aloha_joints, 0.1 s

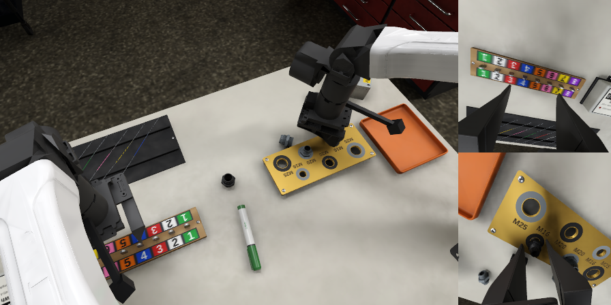R joints 23 35 78 67 90 -15, 413 -164 38, 0 1 -100, -61 79 0, 36. L joints -6 29 69 81 93 -9, 415 351 115, 1 5 -100, 5 100 5, 75. Camera 241 217 612, 42 -23 -88, -52 -85 -3
[-0.099, 0.507, 1.211, 1.412, 1.622, -0.153, 1.00, 0.395, 0.605, 1.364, 1.167, 1.567, -0.262, 0.48]

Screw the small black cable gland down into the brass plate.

[-0.099, 0.507, 1.211, 1.412, 1.622, -0.153, 1.00, 0.436, 0.578, 1.426, 1.145, 1.569, -0.647, 0.48]
